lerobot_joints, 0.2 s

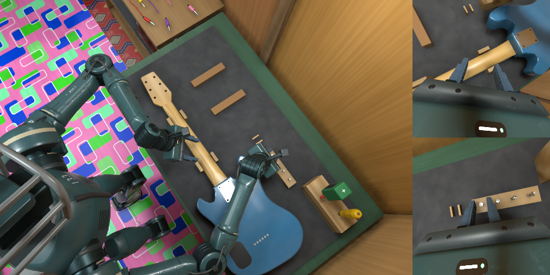R joints 72 18 -65 63 -134 69 36, 701 -128 66, 57 5 -82, 9 -100 0, 24. L joints 75 33 -76 122 -129 77 54, 461 14 123, 53 -36 -77, -55 -84 1, 56. Torso joints 364. Base. Camera 400 -182 1128, 11 21 -97, 88 -48 0
{"right_j1.pos": 71.6, "right_j2.pos": 18.5, "right_j3.pos": -64.7, "right_j4.pos": 62.5, "right_j5.pos": -134.0, "right_j6.pos": 68.9, "right_j7.pos": 35.6, "right_grip.pos": 22, "left_j1.pos": 74.9, "left_j2.pos": 32.9, "left_j3.pos": -75.6, "left_j4.pos": 121.8, "left_j5.pos": -129.4, "left_j6.pos": 77.0, "left_j7.pos": 54.1, "left_grip.pos": 51, "t1.pos": 364.5, "forward.pos": 0.0, "left.pos": 0.0, "turn_left.pos": 0.0}

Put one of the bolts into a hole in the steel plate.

{"right_j1.pos": 71.6, "right_j2.pos": 18.4, "right_j3.pos": -64.8, "right_j4.pos": 62.3, "right_j5.pos": -134.1, "right_j6.pos": 68.7, "right_j7.pos": 35.6, "right_grip.pos": 22, "left_j1.pos": 75.0, "left_j2.pos": 32.9, "left_j3.pos": -75.7, "left_j4.pos": 121.8, "left_j5.pos": -129.4, "left_j6.pos": 77.0, "left_j7.pos": 54.1, "left_grip.pos": 51, "t1.pos": 364.5, "forward.pos": 0.1, "left.pos": 0.1, "turn_left.pos": 0.0}
